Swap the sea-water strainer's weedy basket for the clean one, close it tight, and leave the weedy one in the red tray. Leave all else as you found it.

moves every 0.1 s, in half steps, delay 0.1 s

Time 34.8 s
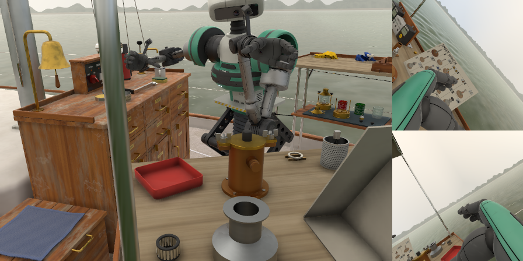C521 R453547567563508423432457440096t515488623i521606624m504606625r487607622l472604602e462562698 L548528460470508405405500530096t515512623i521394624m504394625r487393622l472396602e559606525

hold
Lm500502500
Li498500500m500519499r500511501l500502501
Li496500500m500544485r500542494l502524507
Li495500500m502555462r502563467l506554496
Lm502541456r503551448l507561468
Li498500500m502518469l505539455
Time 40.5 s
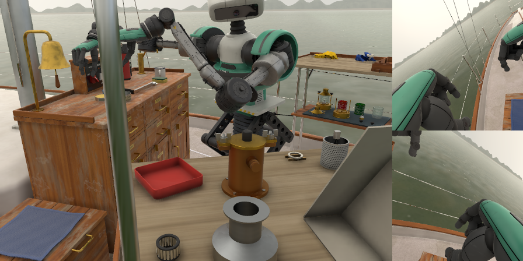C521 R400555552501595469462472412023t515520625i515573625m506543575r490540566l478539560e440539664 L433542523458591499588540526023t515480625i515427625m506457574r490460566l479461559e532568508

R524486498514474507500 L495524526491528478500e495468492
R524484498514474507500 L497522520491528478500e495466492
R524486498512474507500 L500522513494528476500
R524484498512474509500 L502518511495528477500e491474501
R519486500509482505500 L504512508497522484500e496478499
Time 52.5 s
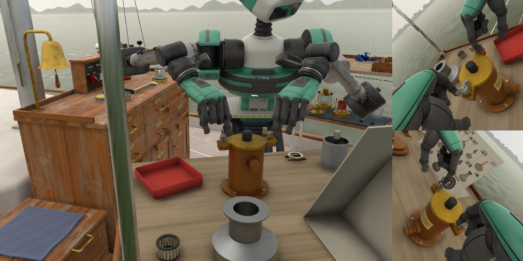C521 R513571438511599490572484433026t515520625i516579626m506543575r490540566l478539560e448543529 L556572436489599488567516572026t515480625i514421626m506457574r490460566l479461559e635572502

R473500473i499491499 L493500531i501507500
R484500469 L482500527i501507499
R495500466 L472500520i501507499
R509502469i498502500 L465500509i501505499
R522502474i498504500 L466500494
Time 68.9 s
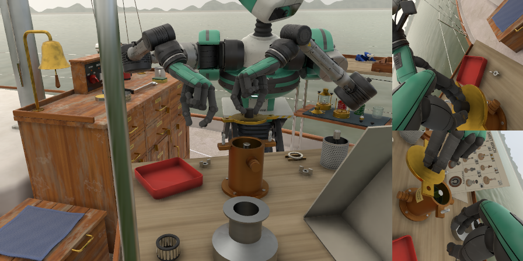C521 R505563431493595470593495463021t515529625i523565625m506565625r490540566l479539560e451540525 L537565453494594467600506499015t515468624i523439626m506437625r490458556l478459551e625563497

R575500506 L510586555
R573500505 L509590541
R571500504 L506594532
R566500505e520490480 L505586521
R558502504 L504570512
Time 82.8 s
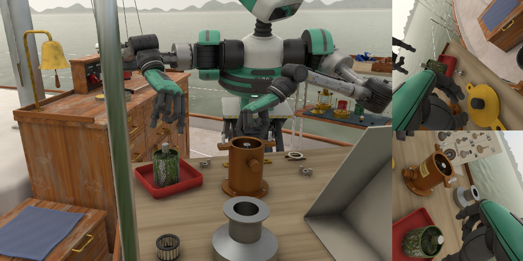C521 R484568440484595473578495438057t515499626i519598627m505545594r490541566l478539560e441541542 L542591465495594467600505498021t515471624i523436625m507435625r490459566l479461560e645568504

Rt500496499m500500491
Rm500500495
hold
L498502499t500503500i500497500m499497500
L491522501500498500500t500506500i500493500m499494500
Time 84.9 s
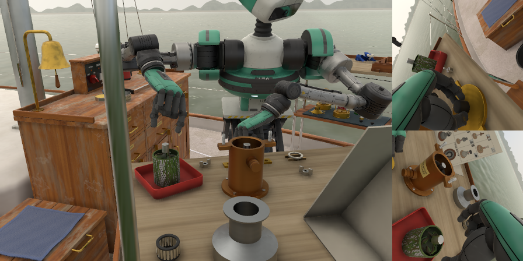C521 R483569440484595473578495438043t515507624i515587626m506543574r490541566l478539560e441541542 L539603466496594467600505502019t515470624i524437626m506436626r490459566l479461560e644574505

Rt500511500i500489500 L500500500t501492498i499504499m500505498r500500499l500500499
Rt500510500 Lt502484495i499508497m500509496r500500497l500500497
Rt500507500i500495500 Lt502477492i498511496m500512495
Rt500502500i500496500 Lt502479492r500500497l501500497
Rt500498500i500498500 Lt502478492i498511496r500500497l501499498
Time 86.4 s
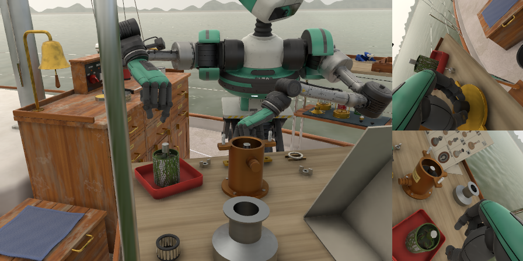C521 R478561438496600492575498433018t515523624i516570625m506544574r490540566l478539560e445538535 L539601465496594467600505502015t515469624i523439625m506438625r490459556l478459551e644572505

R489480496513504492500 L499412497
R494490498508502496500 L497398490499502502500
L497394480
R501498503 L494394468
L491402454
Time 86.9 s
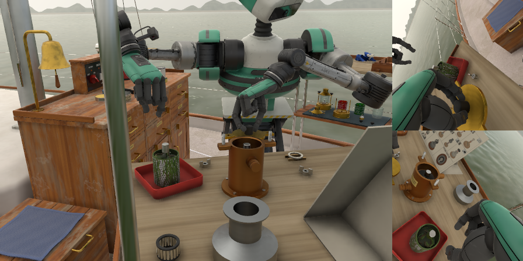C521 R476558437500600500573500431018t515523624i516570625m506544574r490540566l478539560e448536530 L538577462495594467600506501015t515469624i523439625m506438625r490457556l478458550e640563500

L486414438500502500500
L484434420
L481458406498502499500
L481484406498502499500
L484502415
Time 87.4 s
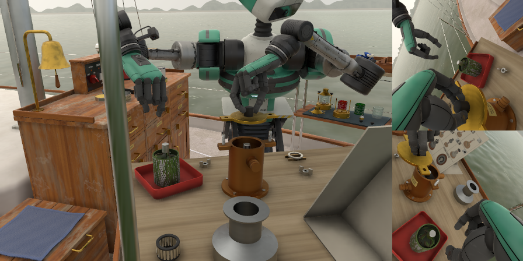C521 R476558437500600500573500431018t515523624i516570625m506544574r490540566l478539560e448536530 L535561442495595468600505499015t515469624i523439625m506438625r490457556l478458550e627551495

L489510441
L497506473
hold
hold
hold
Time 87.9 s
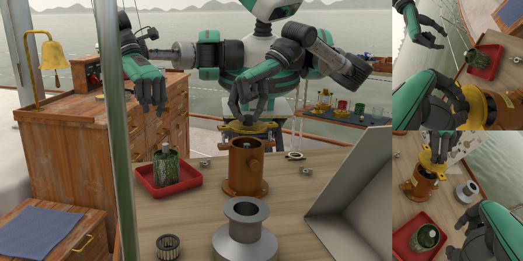C521 R476558437500600500573500431018t515523624i516570625m506544574r490540566l478539560e448536530 L533562432495594468600505499015t515469624i523439625m506438625r490457556l478458550e618548495

hold
hold
L500500500501504498500
L499504502503506499500
L499506502
L500506500
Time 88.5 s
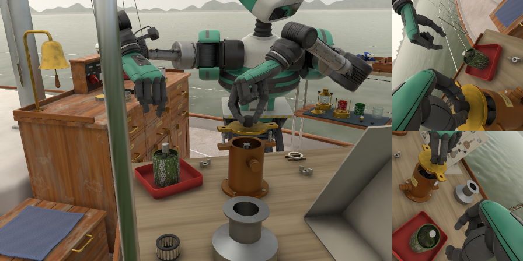C521 R476558437500600500573500431018t515523624i516570625m506544574r490540566l478539560e448536530 L533563432494595468600505496015t515469624i523439625m506438625r490457556l478458550e618548495

L502504501
L501504503
L501504503
L499502502e504496499
L500500500
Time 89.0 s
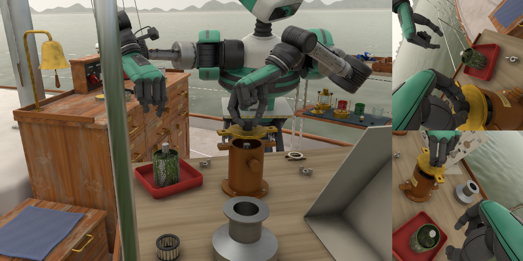C521 R476558437500600500573500431018t515523624i516570625m506544574r490540566l478539560e448536530 L533565432494595469600505496015t515469624i523439625m506438625r490457556l478458550e618549495

L500498500i499510496
L500498500
L502498501
L504498501
L505498504
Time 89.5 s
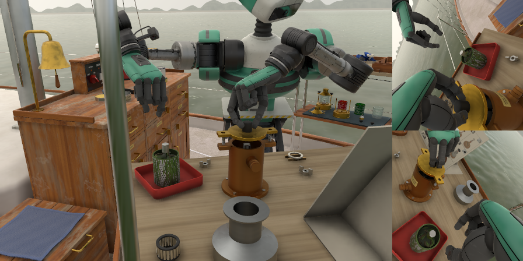C521 R476558437500600500573500431018t515523624i516570625m506544574r490540566l478539560e448536530 L533566431494595469600505496015t516469624i524439625m506438625r490457556l478458550e618549495

L502496505
L498496506
L496496505
L495498502
hold
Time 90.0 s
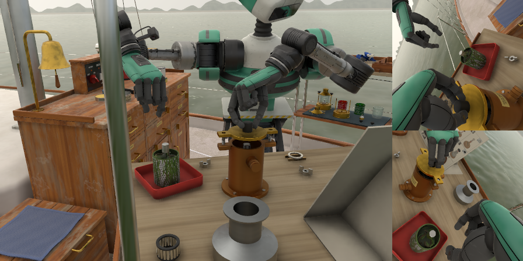C521 R476558437500600500573500431018t515523624i516570625m506544574r490540566l478539560e448536530 L533566432494595469600505496015t516468624i524439625m506437625r490457556l478458550e619549495

L499498497
L500500500
L501502503
L501506503
L502506501
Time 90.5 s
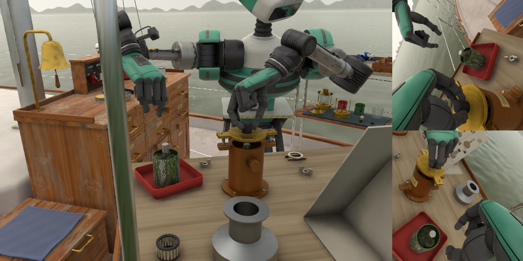C521 R476558437500600500573500431018t515523624i516570625m506544574r490540566l478539560e448536530 L533567432494595469600505496015t516469624i524439625m506438625r490457556l478458550e618549495

L501508503
L501508503
L501508503
L500508500
L500508500
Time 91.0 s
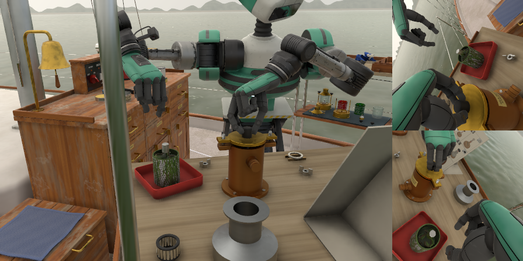C521 R476558437500600500573500431018t515523624i516570625m506544574r490540566l478539560e448536530 L533570432494595469600505496015t516469624i524439625m506438625r490457556l478458550e619551495

L501508503
L501504503
Li498509498m499512495
hold
hold
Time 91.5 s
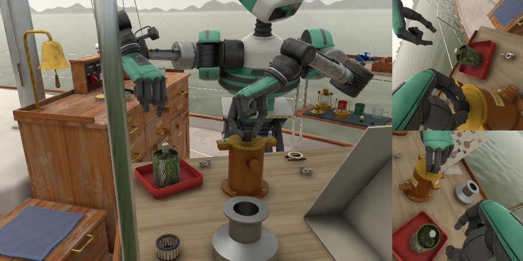C521 R476558437500600500573500431018t515523624i516570625m506544574r490540566l478539560e448536530 L533572432494595468600505496015t515468624i524439625m506438625r490457556l478458550e619552495

Lt500489497i499505499m500506498
Lt501500500i500500499m501500500
L500498500t500501500i500499499m500499500
L500496500t500501500i500498500m500498500
L500488500t500501500i500498500m500498500
L500478500t500502500i500497500m500497500
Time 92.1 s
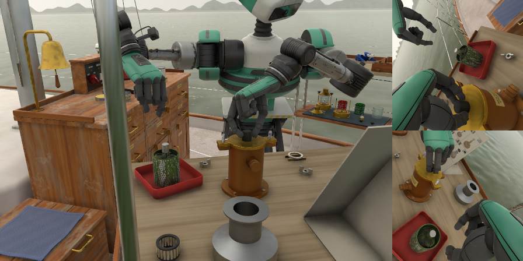C521 R476558437500600500573500431018t515523624i516570625m506544574r490540566l478539560e448536530 L533572432494595469600505496019t516471624i524437625m506436626r490457556l478458550e619552495

L499468502t500508500i500492500m500492500r500501504l500501503
L499460502t500513500i500486500m500487499
L499454502t500512500i500487500m500488499r500502507l501502506
L502454501l500501503
L502468501r500500504
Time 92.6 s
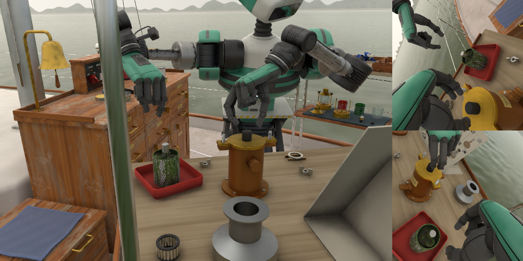C521 R476558437500600500573500431018t515523624i516570625m506544574r490540566l478539560e448536530 L532563432494595469600505496043t516482624i524424625m506423625r490459560l478460554e618548495

Li499499500r500500502l500500502
Lr500500502
hold
Lr500500501l501500501
Lt499503501i499496501m500505499l501500501
Lt499511501i497487501m499517489
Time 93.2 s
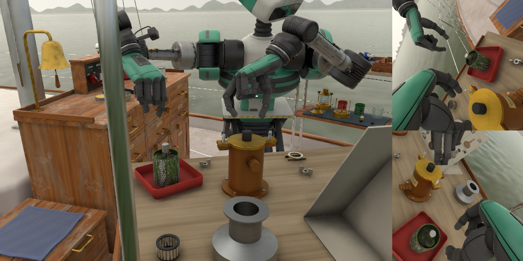C521 R476558437500600500573500431018t515523624i516570625m506544574r490540566l478539560e448536530 L533559432494595469600505496050t515485624i523421625m506420625r490459565l478460558e617545495

Lt500520500i495479500m499531471l500501501
Lt500522498i494479498m500530458
Lt501516497i495487497m501516465r500500501
Lt500508498m501505479
hold
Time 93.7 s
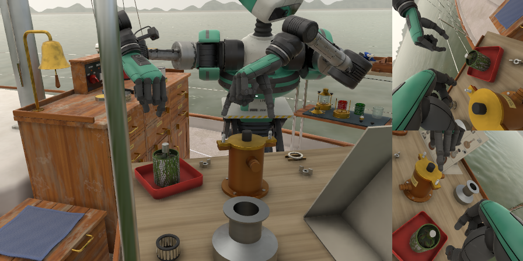C521 R476558437500600500573500431018t515523624i516570625m506544574r490540566l478539560e448536530 L533559432494595469600505496068t515509624i517396624m506456583r490459566l479461559e617545495

Lm500501496
hold
Lm500500499
R508500507 L509500503502494501500t500490502i499511502
R528500523 L534500512508482501500t500484502i499516502
R548504538 L556500522512470502500t500484501i500517501e567514503
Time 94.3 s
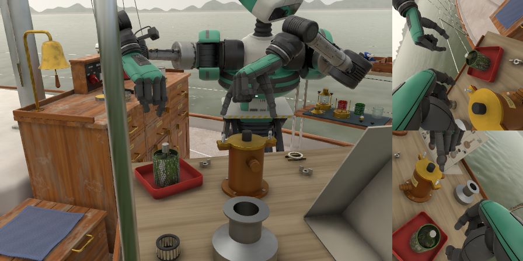C521 R477558438500600500573500431018t515523624i516570625m506544574r490540566l478539560e447536530 L533559432495595469600505498068t515510623i515397624m506457574r490459566l479461559e618546495

R558510546 L567502526513464505500t500489500i500512500e579512505
R559522549 L571508528515464505500t500490500i500511500
R555534547 L571516528516464504500t500487500i500512500
R550544544 L570524525516464502500t500488500i500512500
R548552538 L570536525516464502500t500490500i500505500
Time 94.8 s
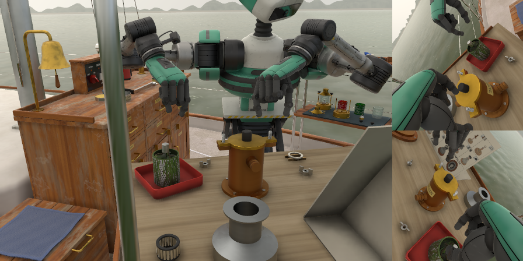C521 R490562450500600500573500431018t515523624i516570625m506544574r490540566l478539560e442539539 L550562439499598479596507529035t515488625i515420625m506457574r490459566l479461559e637550497

R543560535 L571548528514464503500t500493500i500505500
R538564531 L569562527514466503500t501495499i501509499r500500499
R534568529 L568574524514466503500t500501500i500501500
R529570525 L562584522514468503500t500496499i500504499
R524568521 L553586519512472502500t501482496i502516496m500500498r500500498l500499498
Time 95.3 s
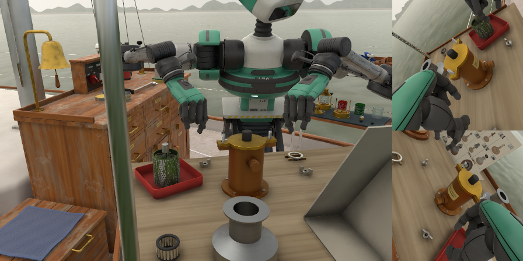C521 R501579459500600500573500431018t515523624i516570625m506544574r490540566l478539560e440543545 L569576447501600492581504559018t515477624i516431625m506457574r490459566l479461559e655559505

R520562516 L541580515510478502500t500499500i500501500m500500501r500500501l500499500
R513548511 L530562511508484501500i499495501m500500501l500500501e527516527
R506524506 L515532505
L504508501
L499500502500500500500
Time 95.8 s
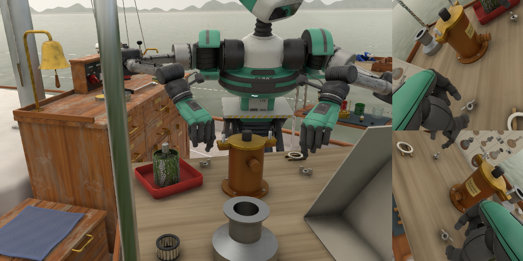C521 R506592462500600500573500431018t515523624i516570625m506544574r490540566l478539560e439545547 L578593451500600500569500573016t515475624i515431625m506457575r490459566l478461560e664565514

hold
hold
hold
R509522493 L491522490
R515544486 L485544482
R512552490e506508483 L488550485
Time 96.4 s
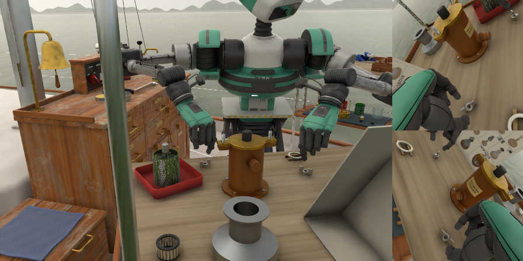C521 R507595462500600500573500431019t515523624i516570625m506544574r490540566l478539560e439546546 L577597450500600500569500572018t515477624i515430625m506457575r490459566l478461560e663566514

R504542495e502502494 L496540494
R500530500 L500532500
R501522504 L501522503
R501512503 L499514502
R500506500
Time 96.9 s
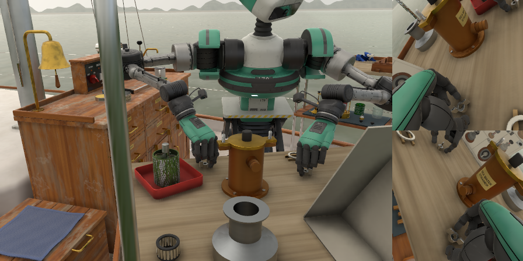C521 R508604461500600500573500431019t515523624i516570625m506544574r490540566l478539560e440547544 L576606449500600500569500573018t515477624i515430625m506457575r490459566l478461560e662570514

L500500500
hold
Rt500502500i499499500 Lt500497500i500502500
Rt500505500i499496500 Lt500495500i500504500
Lt500495500
Rt500504500i500496500 Lt500496500i500504500
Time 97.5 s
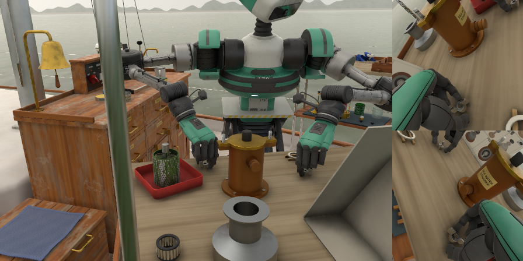C521 R508605461500600500573500431015t515526624i515568625m506544574r490540566l478539560e440547544 L576606448500600500569500573014t515474624i515433625m506457575r490459566l478461560e662570514

Rt500503500i501495500 Lt500496500i500504500
Rt500503500 Lt500496500i500504500
Rt499503500i500495500 Lt500496500i500504500
Rt500503500i500495500 Lt500496500i500505500
Rt500503500i500495500 Lt499496500i500505500
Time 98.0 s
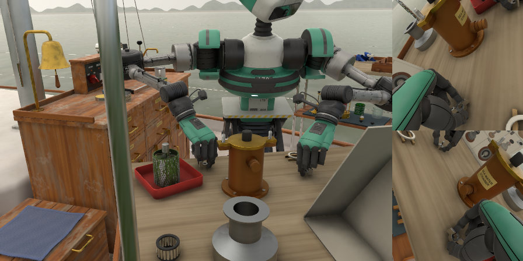C521 R508605461500600500573500431007t515531624i515563626m506544574r490540566l478539560e440547544 L576606448500600500569500573006t515469625i516438626m506457575r490459566l478461560e662570514

Rt500504500 Lt500497499i500503499m500500499r500500499
Rt500503499i501496498r500500499l501500499 Lt500493497i501507497m500500497r500500497l501499498
Rt501507498i502491497m500500497r500500497l501500497 Lt501492497
R500498500i501492497 L500498500t501491498i501508498m500500497r500500497l501499497
R500486500t501508498i501492498m500500497r500500497l501500497 L500486500m500500497r500500497
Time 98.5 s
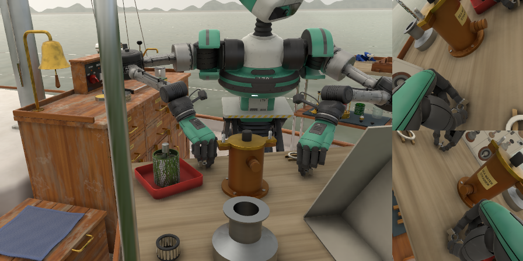C521 R508605461500600500573500431005t515532624i516560625m506544573r490540565l479539558e440547544 L576606448500600500569500573005t515468624i516439625m506456572r490459564l479460558e662570514

R500470500m500500497r500500497l501501497 L500472500m500500497r500500497l500500498
R500452500m500500497 L498452499m500500497r500500497l500500498
R503436499m500500497r500500497l500500498 L497436501
R503418491m500500497r500500497l500500498 L492418497m500500497r500500497l500499498
R506406483 L486408493
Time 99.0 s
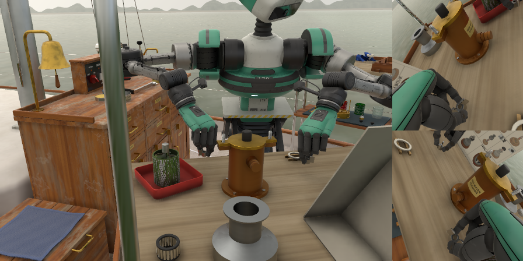C521 R508594460500600500573500431005t515532624i516560625m506544568r490540560l479540554e440546544 L576595448500600500569500572004t515467624i515439626m506456568r490460560l479460555e661567513

R510404472m500500497r500501498l500501498 L475404487m500500497r500499498l500499498e469456463
R512410460e521474454 L462410482e457454461
R518420443m500500497l500501499e529468442 L447422475
R521432429r500501499l500501499 L435432468m500499498r499499499l500500499
R525454418 L424454464
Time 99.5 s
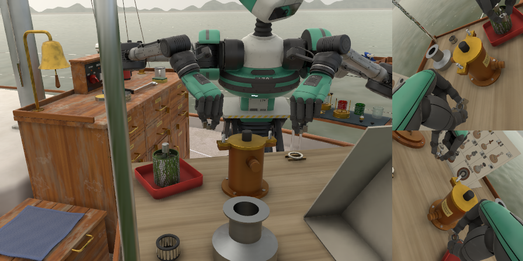C521 R512570450500600500573500431005t515532624i516560625m506545564r490541558l478541552e445540534 L566572443500600500569500572004t515467624i515439626m506456565r490459558l478459552e651557503

R527470412 L417468459
R527484418497500501500r499501499 L422484461498498499500
R522492433 L437492469
R514498462 L464496483
R505500487
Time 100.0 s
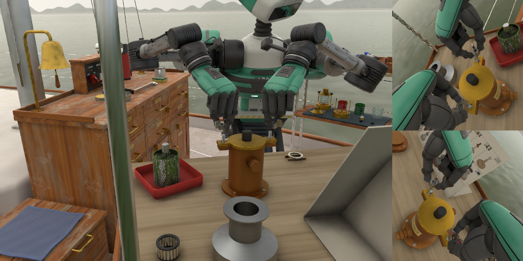C521 R518564430500600501573500432005t515532624i516560625m506544563r490542557l478541551e459536516 L547566434501600501568499573005t515467624i515439626m506455563r490458557l478459552e630549495

hold
hold
R501504498 L499504502
R501506496 L499508504
R501508498 L501508503
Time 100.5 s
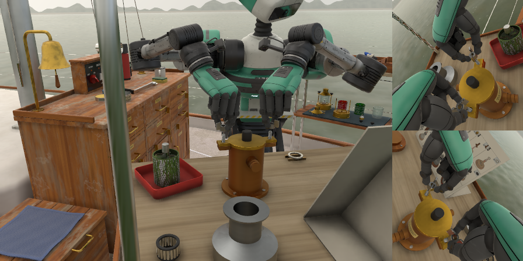C521 R519565429500600500573500431005t515532624i516560625m506544563r490542557l478541551e460536515 L547566434500600500568500573005t515467624i515439626m506455563r490458557l478459552e629549495

R500508500 L501508503
R499510502 L499508502
R499510502 L500508500
R500510500 L500510500
R500510500 L500514500
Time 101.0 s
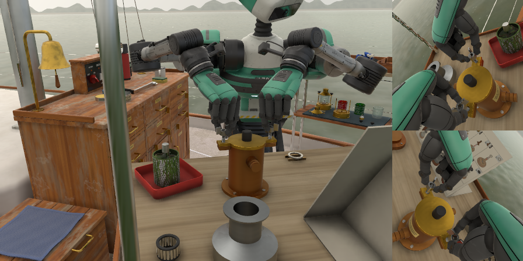C521 R519567429500600500573500431005t515532624i516560625m506544563r490542557l478541551e460538515 L547569434500600500568500573005t515467624i515439626m506455563r490458557l478459552e629550495

R500514500 L500514500
R500514500 L500512500
L499508502
R499502502
L502500501
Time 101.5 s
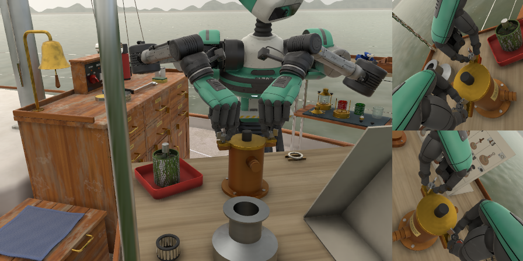C521 R519570429500600500573500431005t516532624i516560626m506544563r490542557l478541551e460539515 L547572434500600500568500573005t516467624i515439626m506455563r490458557l478459552e630552496

hold
Rt500505498i501494498 Lt500494498i501507498
R497498503t500502500i500498500 L502498501t500498499i500502499
R496496505t500499500i500501500 L504498501t500501500i500499500
R494496506t500498500 L504496506t500502500i500499500
R490498505t500497500i500500499 L505498510t500502500i500499500
R486498503499500497500t500496500i500500499 L503498514499502504500t500503500i500499499
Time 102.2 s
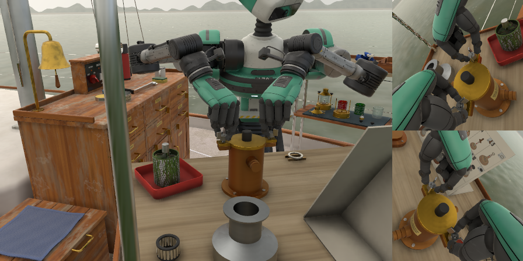C521 R518570429500600500573500431007t516532624i516564626m506544563r490542557l478541551e459539516 L547572434500600500568500573007t516468624i515436626m506455563r490458557l478459552e630552496

R482498502496500494500t500494500i500503499m500500502r500499501l500499501 L503498516496502505500t500506500i500498499m500500502r500500501l500501501
R478500503494500494500t500490500i500507498m500499505r500500503l500499504e481500519 L502500518494500506500t500510500i500493499m500499504r500500502l501502503e524506504
R475500506494500494500i500507498m500500506r500499504l500499503 L499500521494500506500t500509500m500502507r500502506l501503503
R471498509494500494500m500500506l501498504 L501498522494500506500i501496499m500502508r500501505l501501505
R474500512494500494500m500500506r500499506l501498503 L503500520494500506500r500500504
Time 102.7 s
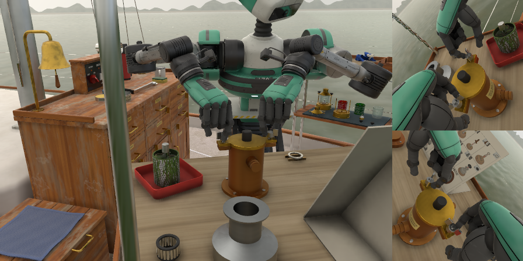C521 R513570429504600496573494432021t516522624i515573625m506544568r490541559l478540554e455539520 L548572438496600496569506573022t515477624i515426626m506455567r490459560l479461554e635554497

R479502516494500494500i500499501l501499503 L510502519495500507500i500501500m500500504r500499503
R484504522494500494500t499500500i500496501 L513502522495500507500i500504500r500500502l500500502
R491502531494500494500i500493501r500500502l501500502 L522502521494500504500i500506500
R502500535496500494500i500492500 L531502515494500504500i501508500r500501501
R516500531l500500501 L533500501i501509499r500501501
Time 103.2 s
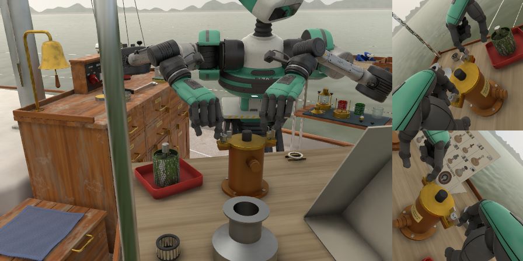C521 R509571434510599490572486432026t515520624i514578626m506544574r490540565l479539558e449542527 L550572442491599490568514572026t515480624i515421625m506457574r490459565l478461559e643558500

R528500523i501494499 L534500487i500509499
R535500508i501495499 L527500473
R536500496i501497500m500500501 L516500467
R531502484i501500500 L501500467
R523502472i501502501 L489502466i499498500
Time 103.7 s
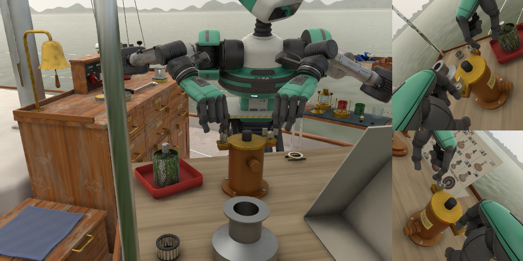C521 R515571438512599489572484432021t515520624i515569625m506544574r490540566l478538559e448542528 L556572439489599489568516572020t515480624i516432625m506457574r490460566l478461559e647559502

R510504467i501504501 L477502475i499496501
R498504465i500505501 L471504485i499495501
R484502469i499506500 L467504499i499493501
R471500475i499506500 L466502511i499493501
R462500488 L472500526i499494501
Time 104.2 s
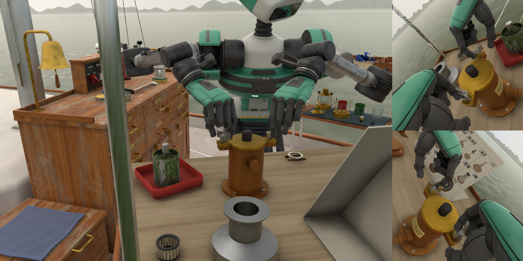C521 R517571431512599490572485433022t515521624i517571625m506544575r490540566l478538559e453543522 L552572434490599489568515572021t515480624i515431625m507457574r490460566l478461559e641558499

R461500503i498502500e488496515 L481500534
R467498516 L495498538i501499500e515500505
R476496525i499497500 L508498537i501502500e524500509
R488498532i500495500 L520498526i502505499e528502510
R502500535i500494500 L528500516i502507499
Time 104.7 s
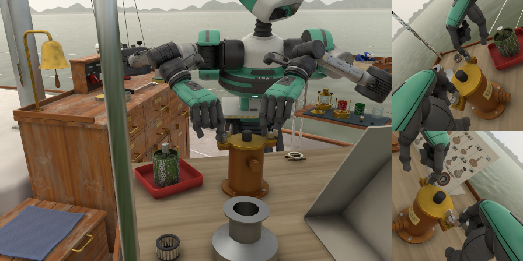C521 R509571432512599490572484432026t515520624i514579626m506544575r490540566l478538559e450542526 L549573441490599489567516572026t515480624i514420626m507457574r490460566l478461559e642558500

R514498531i501492499 L533500503i501509499
R525498524i501493499 L536498489i500509499
R535498510i501494499 L530498477i500508499
R537500498i501497500 L518500468
R533502486 L504500465i499502500
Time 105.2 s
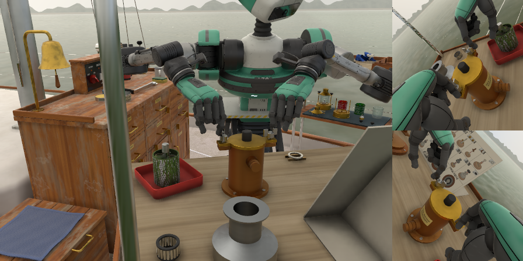C521 R512571438512599489571484432022t515520624i514571625m507544574r490540566l478538559e447542530 L555573441490599489568515572022t515480624i516429625m506457574r490460566l478461559e647559502

R524502475i501501501 L493502468i499499500
R512502466i501503501 L480502474i498497501
R500504464i500505501 L470504483i498495501
R486504467i499507501 L467504497i498493501
R472502473i499507500 L467502509i499493501
